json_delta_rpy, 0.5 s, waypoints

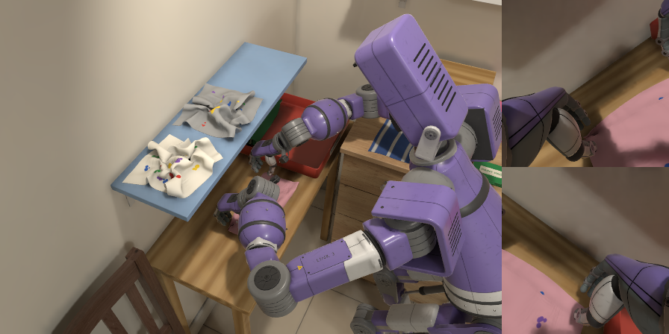R 578 -30 48, 0 0 -100, 100 8 0, 28, tips 15 25 124, 21 69 125, 4 69 125, -12 69 122. L 553 179 46, 0 0 -100, -100 -8 0, 28, tips 15 -26 124, 21 -69 126, 4 -68 125, -13 -69 122. Base. Camera 37 833 1168, 38 -56 -73, -85 -53 -4

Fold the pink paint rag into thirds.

{"right": {"position": {"x": 5.4, "y": -3.9, "z": -14.3}, "rotation": {"roll": 0.0, "pitch": 0.5, "yaw": -3.7}, "grip": 0.21, "thumb": {"thumb_x": 0.1, "thumb_y": 6.4, "thumb_z": -1.2}, "index": {"index_x": 0.0, "index_y": -3.7, "index_z": -0.3}, "middle": {"middle_x": 0.0, "middle_y": -2.2, "middle_z": 0.0}, "ring": {"ring_x": 0.0, "ring_y": -2.0, "ring_z": 0.0}}, "left": {"position": {"x": 19.6, "y": -3.3, "z": -14.4}, "rotation": {"roll": 0.0, "pitch": 0.4, "yaw": 2.7}, "grip": 0.23, "thumb": {"thumb_x": 0.1, "thumb_y": -3.1, "thumb_z": 0.0}, "index": {"index_x": 0.0, "index_y": 4.2, "index_z": 0.0}, "middle": {"middle_x": 0.0, "middle_y": 2.5, "middle_z": 0.0}, "ring": {"ring_x": 0.0, "ring_y": 4.0, "ring_z": 0.0}}, "base": {"forward": -0.1, "left": 0.0, "turn_left": 0.0}}
